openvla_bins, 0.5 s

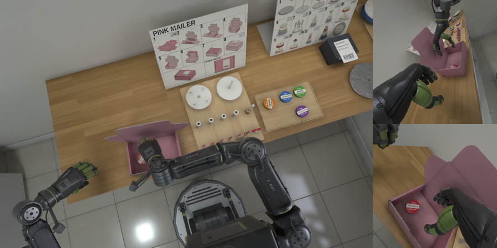R -150 125 919, -1 22 97, -57 -80 18, 69, tips 15 5 124, 21 89 125, 4 89 125, -13 89 121, -27 89 109. L -368 207 863, 18 3 98, -66 74 10, 44, tips 15 -17 125, 21 -77 125, 4 -77 125, -12 -77 122, -28 -79 109. Base. Camera 1050, 0 -22 -97

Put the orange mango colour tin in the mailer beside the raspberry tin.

218 116 124 129 129 135 191 128 127 128 128 129 128 128 129 128 128 128 128 127 129 128 128 128 128 128 128 128 119 128 128 128 128 128 128 128 128 128 128 128 128 128 128 128 128 128 128
